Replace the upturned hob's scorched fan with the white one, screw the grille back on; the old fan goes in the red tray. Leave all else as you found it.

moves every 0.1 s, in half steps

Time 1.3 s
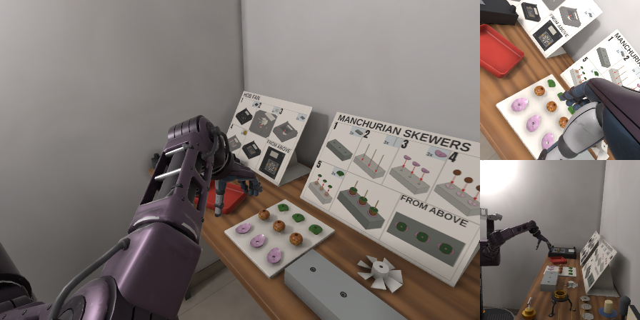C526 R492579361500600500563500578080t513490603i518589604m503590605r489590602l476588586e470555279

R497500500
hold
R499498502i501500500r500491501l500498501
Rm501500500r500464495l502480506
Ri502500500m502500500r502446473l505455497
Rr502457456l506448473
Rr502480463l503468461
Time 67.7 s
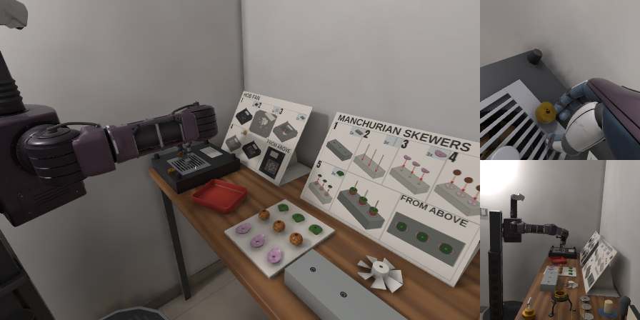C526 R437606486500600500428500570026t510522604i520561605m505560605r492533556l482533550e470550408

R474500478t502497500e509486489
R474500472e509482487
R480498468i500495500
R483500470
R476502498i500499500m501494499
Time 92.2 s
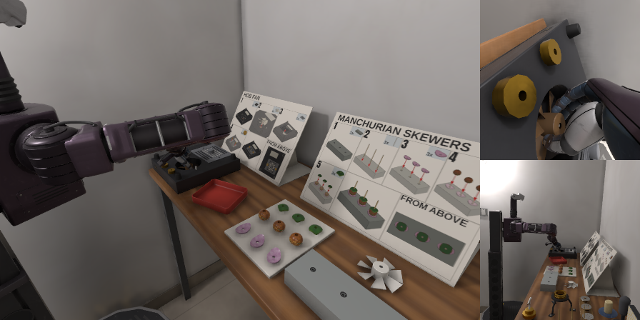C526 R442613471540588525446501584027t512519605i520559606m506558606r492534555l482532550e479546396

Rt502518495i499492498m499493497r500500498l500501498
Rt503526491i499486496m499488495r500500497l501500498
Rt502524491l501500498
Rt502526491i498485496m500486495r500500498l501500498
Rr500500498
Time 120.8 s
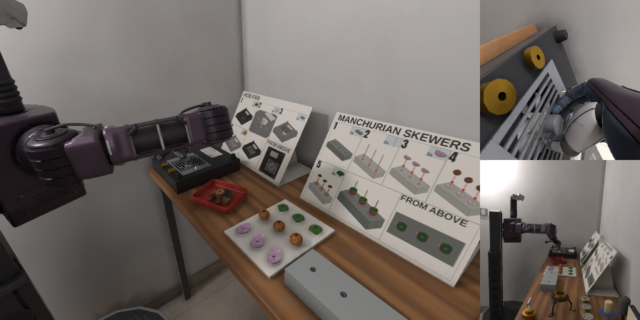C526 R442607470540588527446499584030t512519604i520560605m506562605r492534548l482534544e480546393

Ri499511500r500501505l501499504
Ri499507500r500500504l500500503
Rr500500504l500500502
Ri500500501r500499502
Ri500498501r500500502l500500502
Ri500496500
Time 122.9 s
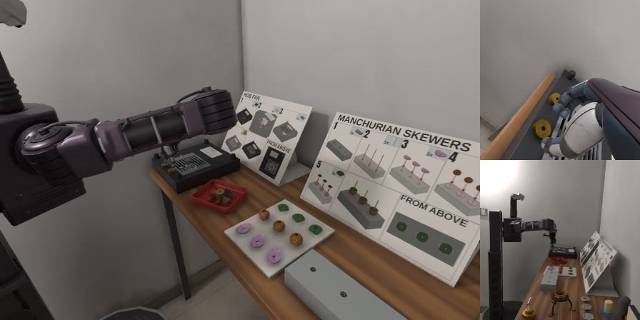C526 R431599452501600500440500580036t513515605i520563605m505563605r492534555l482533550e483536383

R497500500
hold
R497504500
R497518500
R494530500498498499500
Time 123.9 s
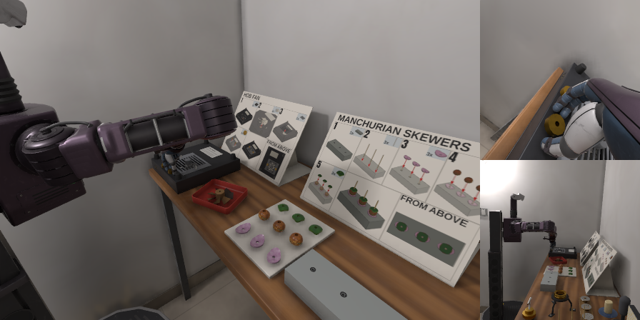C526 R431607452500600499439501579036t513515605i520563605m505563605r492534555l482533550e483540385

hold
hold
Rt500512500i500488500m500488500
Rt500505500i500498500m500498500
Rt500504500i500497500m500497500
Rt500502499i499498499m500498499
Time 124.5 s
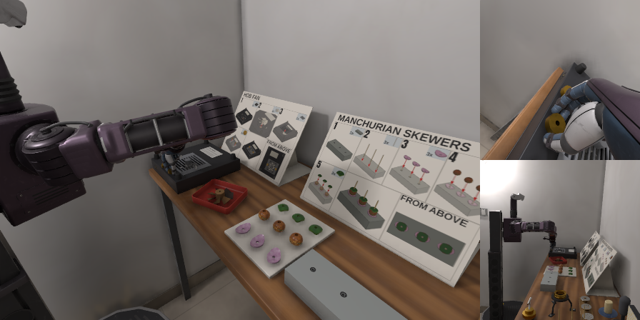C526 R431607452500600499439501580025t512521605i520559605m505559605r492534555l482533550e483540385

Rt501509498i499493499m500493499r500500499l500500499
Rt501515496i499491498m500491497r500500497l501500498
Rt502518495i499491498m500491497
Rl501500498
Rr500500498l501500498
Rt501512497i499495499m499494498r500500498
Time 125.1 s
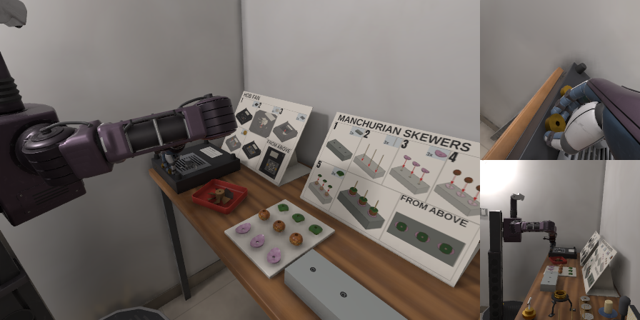C526 R431607452500600500439501580020t513523604i520555605m506556605r492534552l483533547e483540385

Rr500500498l500500498
Rr499500498l500500498
Rr499500498l500500498
R497496500
R499476502500492500500r500501498l500501498
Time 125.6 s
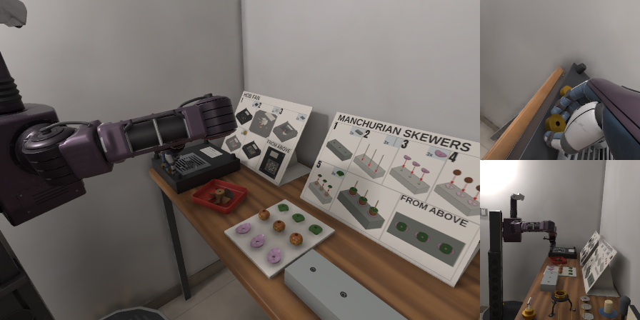C526 R431607452500600499439501579020t513523604i520556605m505556605r491534549l482533545e483540385

R502456501500484500500
R512458502500474500500
R522472505500466500500
R529484509500462500500t500512497r500501499l500501500
R531494510500462500500t500513496i500494498
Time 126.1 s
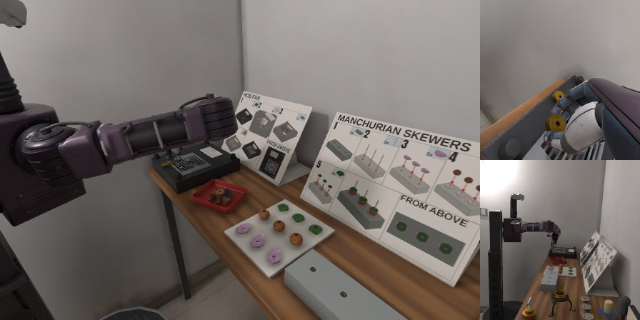C526 R436599454500600500420500560020t513523604i520556605m505556605r492535548l482534543e483540384

R533498510500462500500t500515496i499493498m500493498
R533500510500460500500t501516495i499492498m500492497
R532500509501460498500t502517495m500491497l500500499e493512520
R532500509500462497500
R535498509498462499500
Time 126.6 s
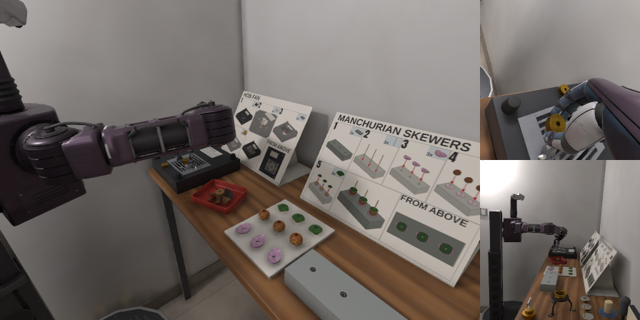C526 R445599456500600499404501529020t512523604i520555605m505556605r492536547l482535542e482545388

R533500510500462500500
R532500509500462500500
R530500507500464500500t502514496i499493498m500493497
R519498506501476498500t502516495i499492498m500492497
Rt501514496i499493498
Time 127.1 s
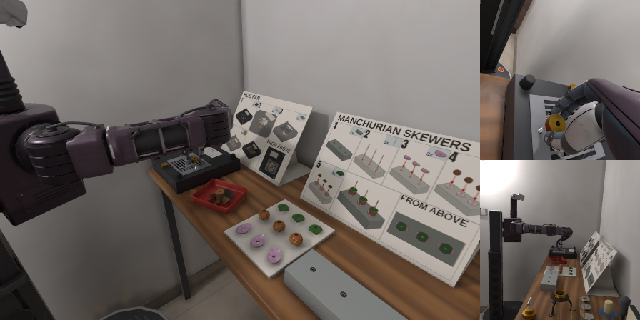C526 R453599458500600500400500502020t512523604i520555605m505556605r492536547l482535542e479548395

Rt501512497i499494499m500494498
Re498478506
Re498478506
R497498500
R497498500498500499500
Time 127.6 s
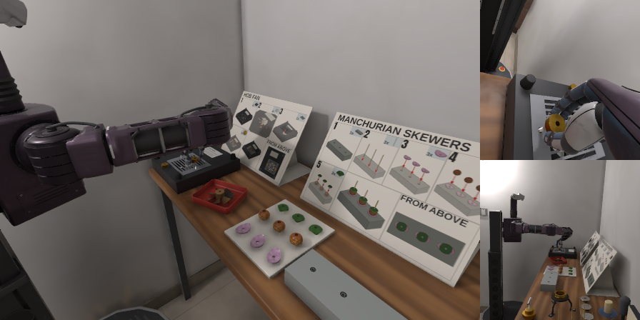C526 R453599458500600500400500502020t512523604i520555606m506556605r492536547l482535542e479548396

R496504499
R494514498500500500500
R494520498
R497518497
R498514499
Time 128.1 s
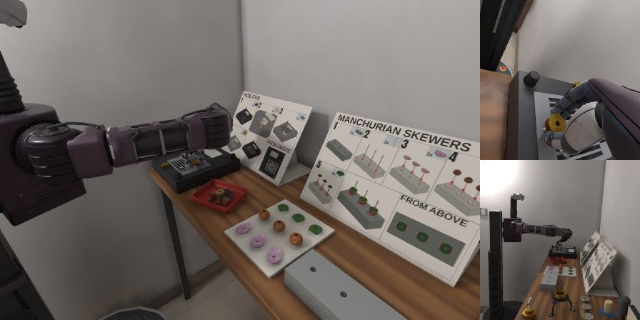C526 R452603458500600500400500502020t512523604i520555606m506556605r492536547l482535542e479550396

R497512500
R497510500
R497510500
R497508500e499466507
hold
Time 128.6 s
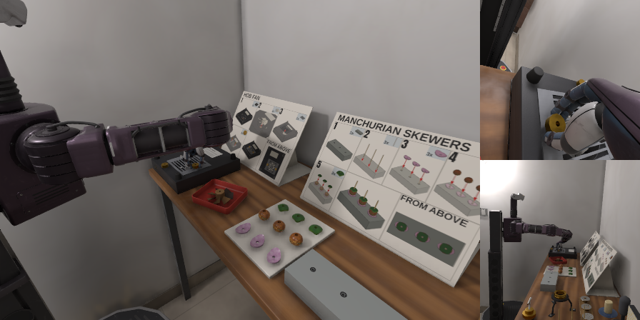C526 R452606458500600500400500502020t512522604i520555606m506556605r492536547l482535542e478549396

hold
Rm499494498
Rt502514496i499494498
R497500500500506500500t502517495i499492497m499492497
R497498500500536500500
R497498500500570500500t501512497i500495498m500494498e524482447
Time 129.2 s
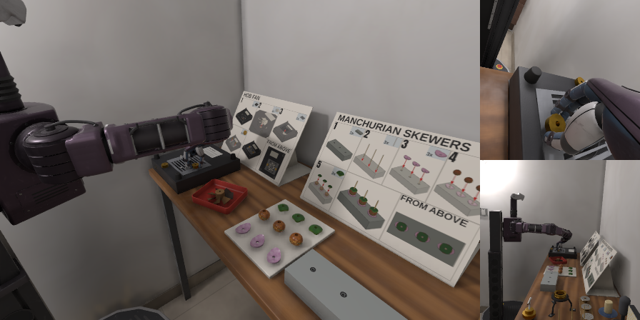C526 R452606458500600499401500512020t513522604i520555605m505555605r492536547l482535542e479547394

R497496500501584498500m500495498
R497496500501580498500
R497496500502550501500t502514496i498494498m500494497
R497496500502520501500t503516495i498493498m500493497
Rt503517495i498492498m500492497
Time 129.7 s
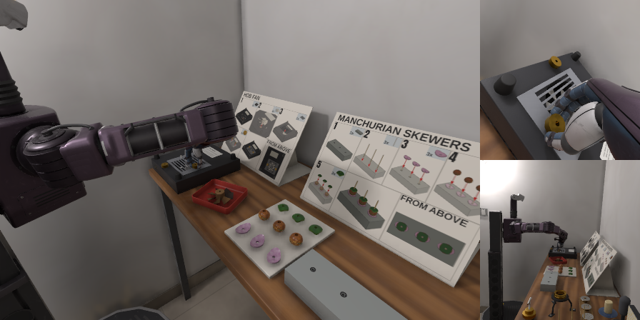C526 R452606458500600500420500560020t512523604i520555605m505555605r492536547l482535542e483542384

R497496500500500500500
hold
Rt501509498i499496499m500496499
Rt500499500i500500499m500500499
Rt500498500i500502500m500502500
Rt500497500i500503500m500503500
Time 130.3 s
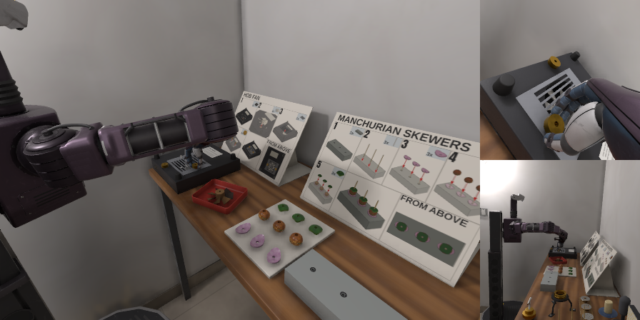C526 R452605458500600500420500560024t512520604i520557605m505557605r492536547l482535542e483542384

hold
hold
R499500507r500500501l500500501
R503500524i500501500r500497503l500499502
R498500524m500501500r500498505l501498505
R489500507r500499504e498494506
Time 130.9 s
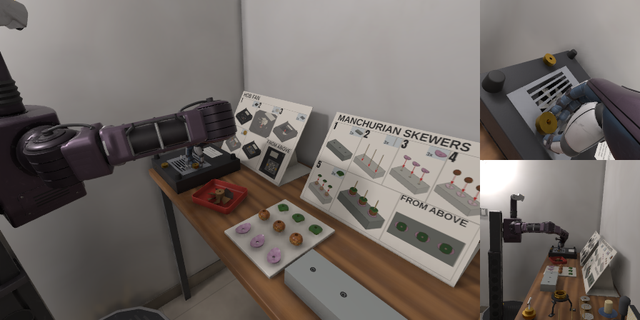C526 R453605461500600500420500560027t512519604i520559605m505559605r492533550l482534545e482542387

R481500489t501500500e501486496
R477498481t502501500r500500501e503490490
R473500479t505503500r500500501l500500501e503496490
R470498483t506506500e502492491
R484498479t507509499
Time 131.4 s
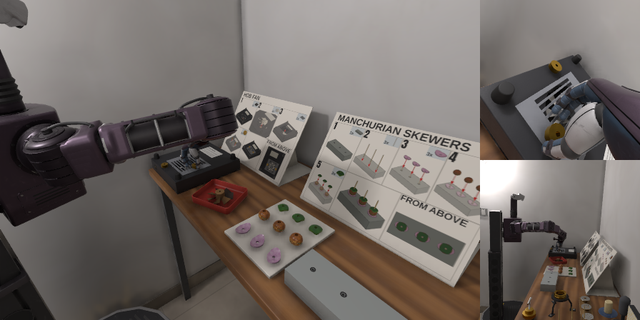C526 R448605458500600500420500560034t511512605i520559605m505560605r492534553l482533548e483540385

R512498468t505511499
R528500474t501505499
R525500498t499500500r500500501l500500501
R517500520t498498500r500500502
R519500530m500496499
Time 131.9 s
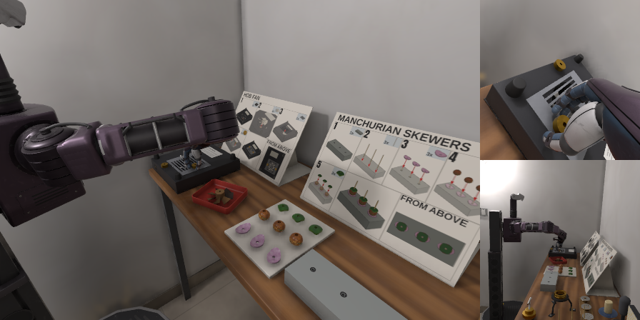C526 R452605455500600500420500560028t514521604i520559605m506564606r492534554l482533549e484541382

R525502526t499498500m500494499
R530500520m500494499
R513500522i498495500e493500520
R478500526i498491499m499500500e488490529
R460500519i498492499m500502500
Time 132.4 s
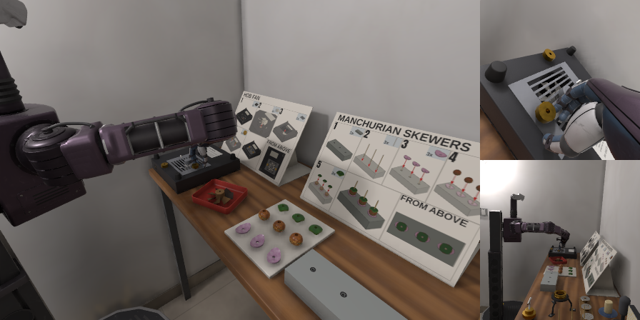C526 R455606461500600500420500560027t513519604i520560606m505558605r492534555l482533549e482542387

R466498497i500498499l500500501
R480498480i500501500
R481498476
R476500479t504504500
R469498484
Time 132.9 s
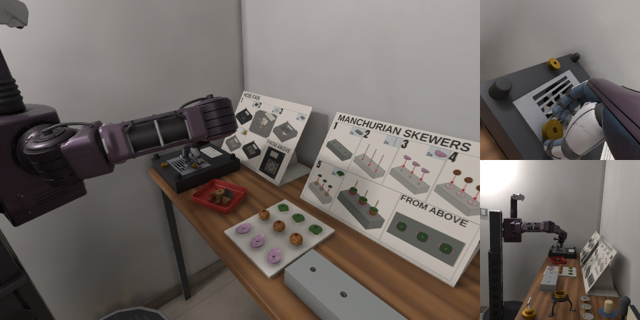C526 R450606458500600500420500560033t509513604i519559605m505560605r492534555l482533550e483540386

R484498479t506508500
R512498468t504510500
R529500475t501505500
R525500498t499500500
R517500520t498498500
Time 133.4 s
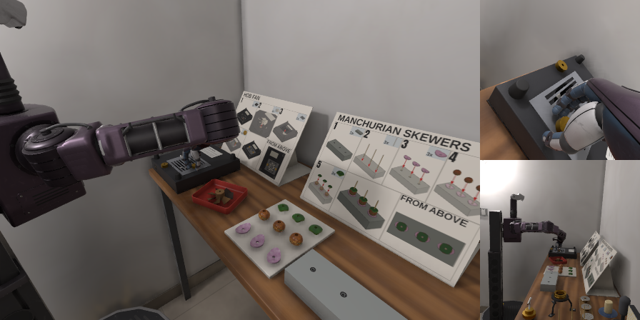C526 R452605454500600500420500560027t514521605i519559605m506563606r492534555l482533550e484541381

R519500530m499496500e494502519
R525502526m499494499
R530500520i500499500m499494499
R513500522i499495500
R479502527i499491499m500501500
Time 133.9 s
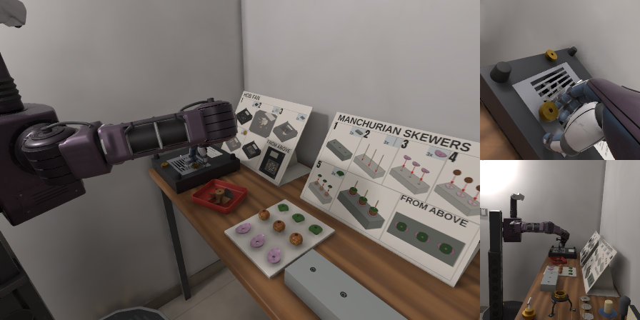C526 R457605460500600500420500560029t513520605i521565606m505558605r492534555l482533550e483542385

R460500519i499492499
R466498497i500498500
R480498480i500501500
R481498476i500502500e505488485
R476498479t504503500e502488491
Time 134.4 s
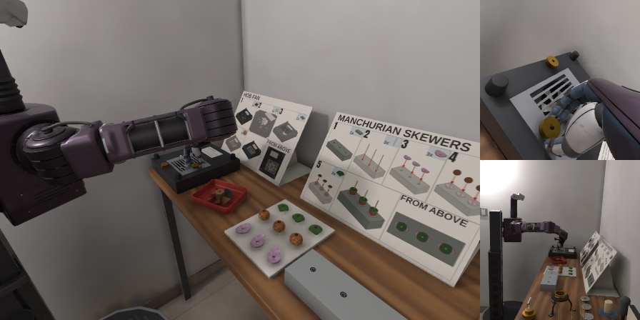C526 R451606459500600500420500560031t508515605i520559605m505560605r492534555l482533550e483541386

R469498484t506505500e500488497
R483500480t507507499
R512498468t505509499
R530500473t501505499
R525500498t498500500
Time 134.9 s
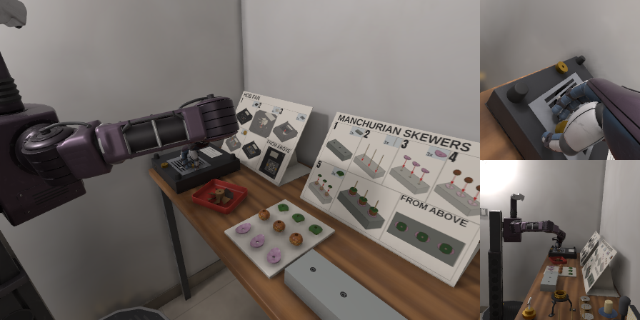C526 R451606453500600500420500560026t515521604i520560605m505560605r492534555l482533550e484540381

R519500521
R519500530m499496499
R525500526t499499500m499494499
R529500522m499494499
R513500522i499495499
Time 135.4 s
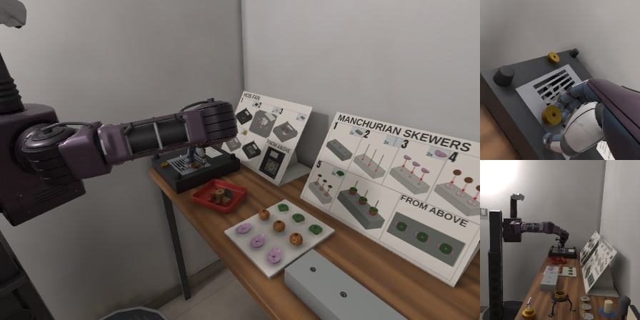C526 R456605459500600500420500560030t513520604i521567606m505559605r492534555l482533550e483543384

R478502526i499491499m500499500e488490529
R459500517i499492499m500501500e489484525
R467498498i500498500e497488503
R481498482i500501500e506498484
R481498476e506496484
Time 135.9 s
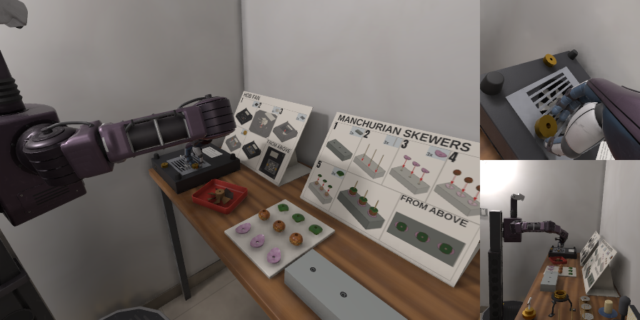C526 R452606461500600500420500560029t509517604i520558605m505559605r492534555l482533550e482541387

R476498479t504502500
R469498484t506504500
R483498480t507507500
R512498468t505510499
R530500473t501505500
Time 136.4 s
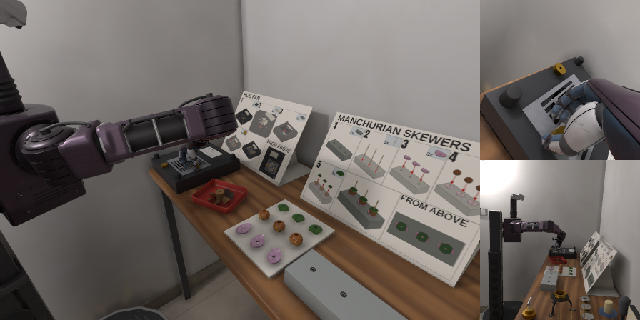C526 R449606455500600500420500560027t515520604i520559605m505559605r492534555l482533550e484540382

R525500498t498500500
R517500520
R519500530t498498500m500496499
R525502526m500494499e494504519
R529500522i500499500m500494499
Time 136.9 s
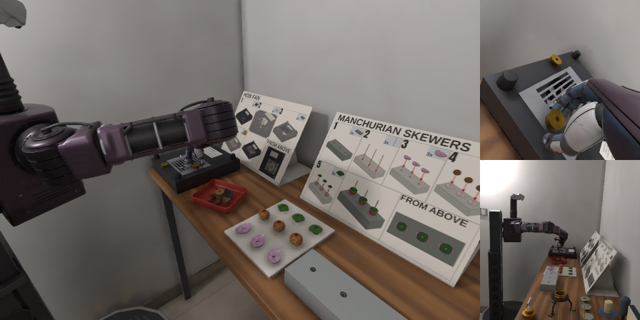C526 R455606458500600500420500560030t513519604i521564605m505561605r492534555l482533550e484542384

R513500522i499495500m500496499
R479502527i498491500m499500500
R460500519i498491499m500502500
R467498498i500498499
R480498480i500501500
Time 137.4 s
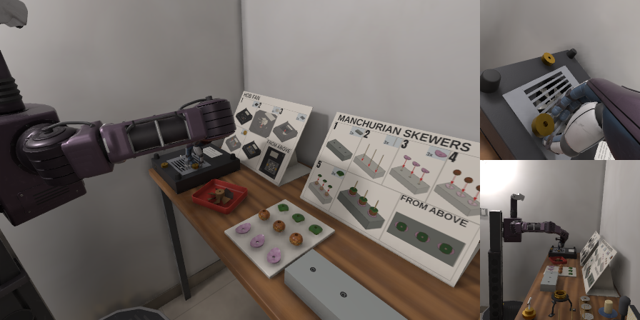C526 R452606462500600500420500560028t511518604i519557605m505559605r492534555l482533550e482542388

R481498476
R478498476t504503500e503486487
R480498478t506505500i500501500
R492498485t506507500
R516500503t504506499
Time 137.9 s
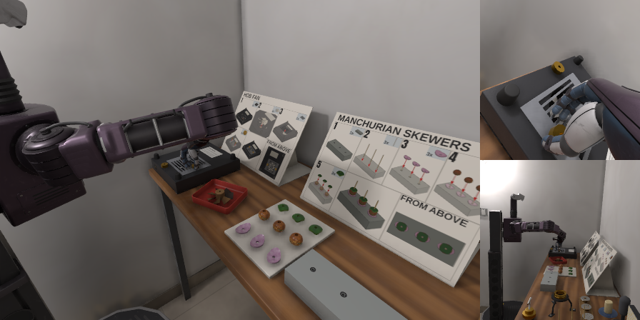C526 R449606456500600500420500560028t514519605i520560605m505560605r492534555l482533550e483540384

R525500511t501503499
R515500507t499501500
hold
Rt498499500
Rt499499500
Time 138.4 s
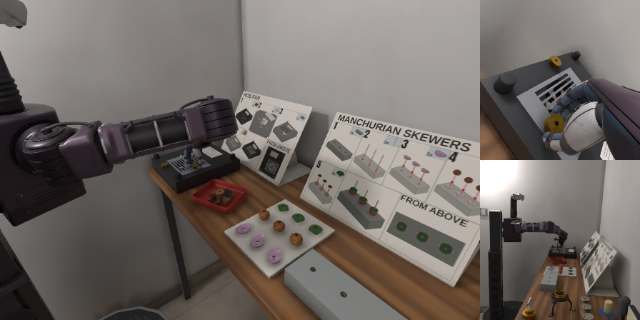C526 R452606458500600500420500560027t514520604i520560605m505560605r492534555l482533550e483541384

R499500502t499499500
R501500517
R502500528
R494498516
R484498497
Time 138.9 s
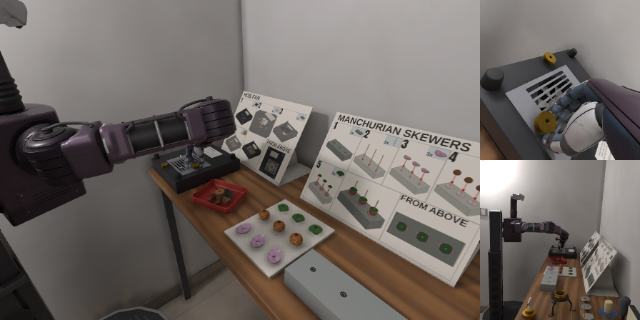C526 R453606462500600500420500560028t513519604i520560605m505560605r492534555l482533550e482542388

R479498482
R477498481
R473498482t504504500e501484493
R473498482t506506500
R495500472t506509499
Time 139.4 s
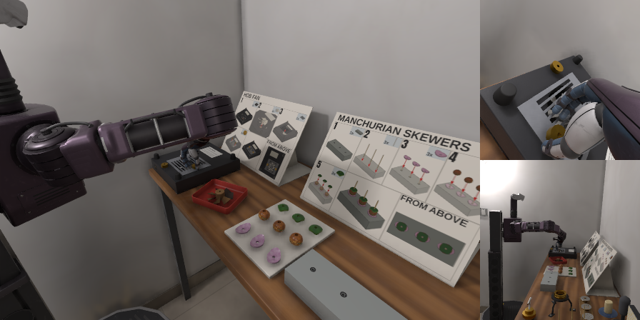C526 R448606457500600500420500560033t512514605i520560605m505560605r492534555l482533550e483539385

R523500467t503509499
R530500483t500502499
R519500511t498499500
R516500527
R522500529t499498501m499495500
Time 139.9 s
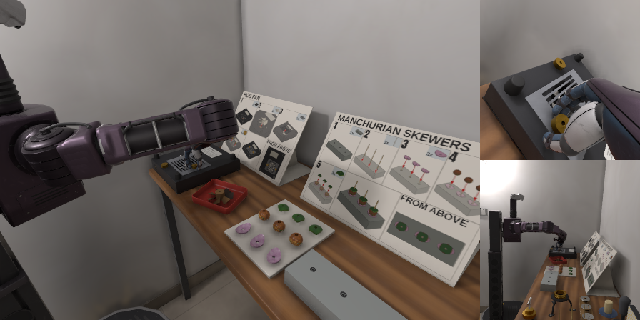C526 R453606456500600500420500560029t513520604i520560605m506564606r492534555l482533550e484541383

R527500523m499494499
R524500521m499495499
R496500523i499493499m500499500
R466500524i499491499e488490529
R461498509m500501500
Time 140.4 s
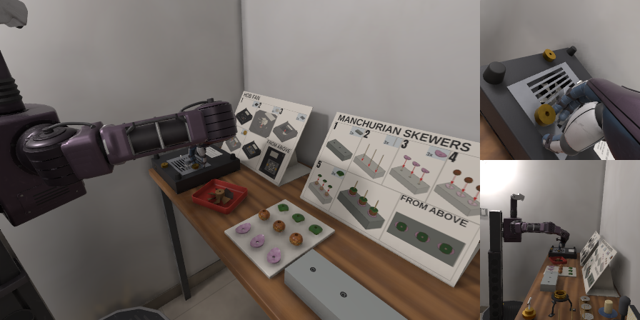C526 R454606462500600500420500560028t513519605i520559605m505559605r492534555l482533550e482542388

R472498489i500499500m500501500
R483498477i500501500
R480498478t503503499
R473498482t505504499
R473500482t506506499i500501500
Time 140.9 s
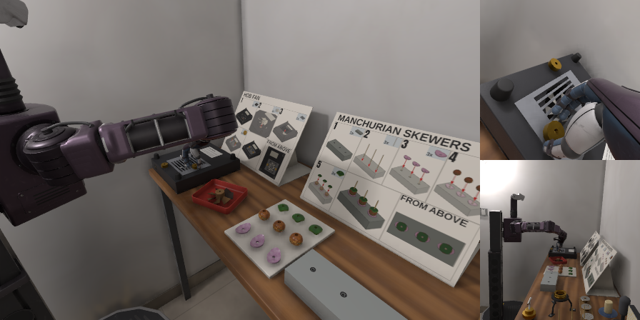C526 R449606458500600500420500560034t509513605i520559605m505559605r492534555l482533550e483540386

R496500473t506509499
R523498467t503509499
R529498485t500502500e507504480
R519500511t498499500e498504509
R516500527e494504519
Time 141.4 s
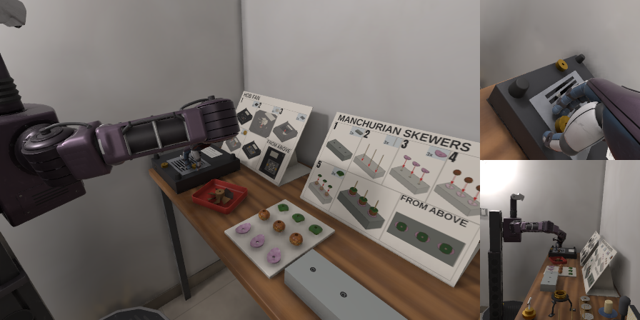C526 R452606454500600500420500560028t514521604i520560605m506564606r492534555l482533550e484540382

R522500529m499495499e494506519
R527502523
R526500519t500499501m500495499
R496500523i499493500m500499500
R466500524i499491499m500501500
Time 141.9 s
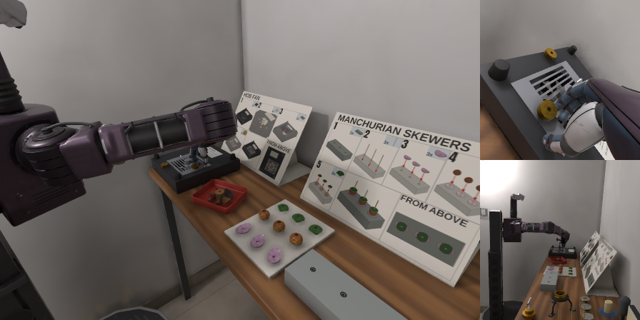C526 R456606461500600500420500560028t513519605i520562606m505558605r492534555l482533550e483542386

R461500509
R473498488i500499500
R483498477i500502500
R480498478
R473498482t505504499e501484493
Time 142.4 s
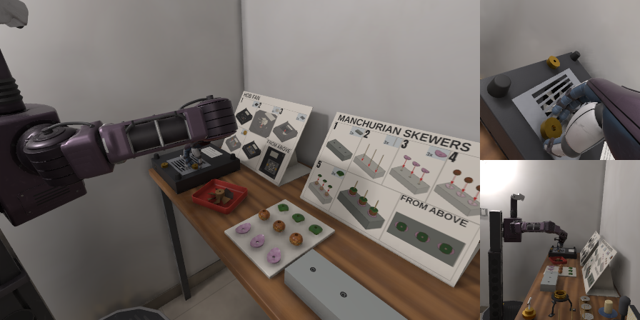C526 R451606459500600500420500560032t509514605i520559605m505560605r492534555l482533550e483541386

R472498484t506506499e501484493
R495498475t505509499
R523500467t502509499
R530500483t500502500
R521500510t499499500
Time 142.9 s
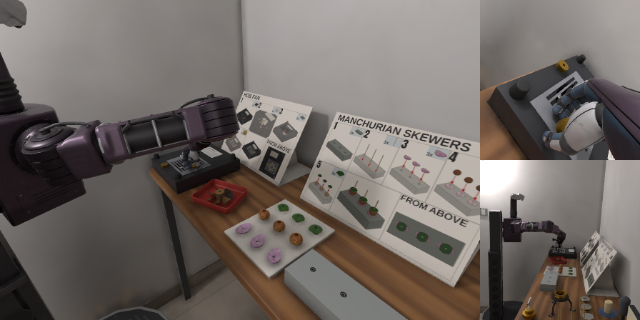C526 R451606453500600500420500560026t514522604i520560605m506562606r492534555l482533550e484540381

R516500527t498497500
R522500529m499495499
R527500523m499494498
R524500521m500495499
R496502523i499493500m500499500
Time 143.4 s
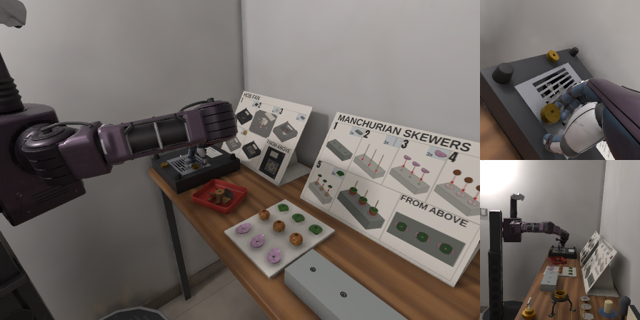C526 R457606459500600500420500560031t513519604i520566606m505559604r492534555l482533550e483543385

R465500525i499491500m500501501e488492529
R461498509i500495500e492484519
R475498489i500500499
R483498477i500501500
R480498478t504502501i500502500
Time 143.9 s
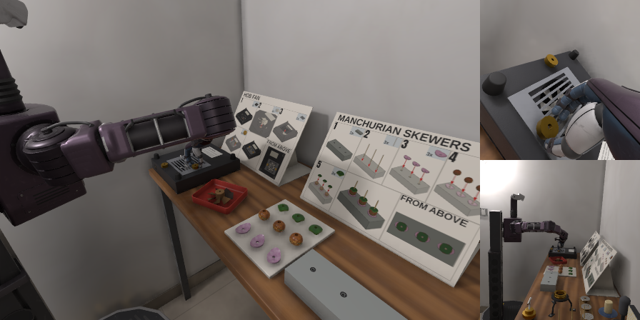C526 R451606460500600500420500560030t508516604i520559605m505559605r492534555l482533550e482540387

R473498482t506504501
R473498482t507507500
R496500473t506510499
R524500468t503509499
R531500485t499501500
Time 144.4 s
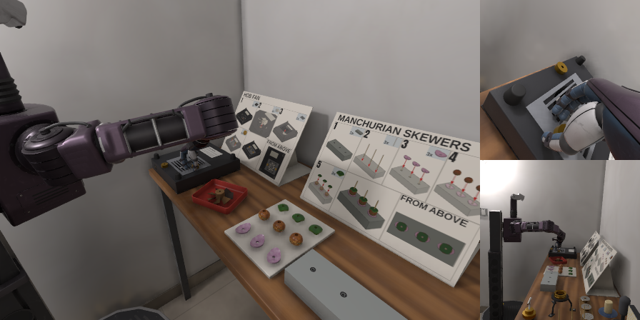C526 R451606453500600500420500560025t515522604i520560605m505561606r492534555l482533550e484540381

R521500510t498498500
R516500527t497497500
R522500529m499494498
R527500523e494502519
R524500521m500495498
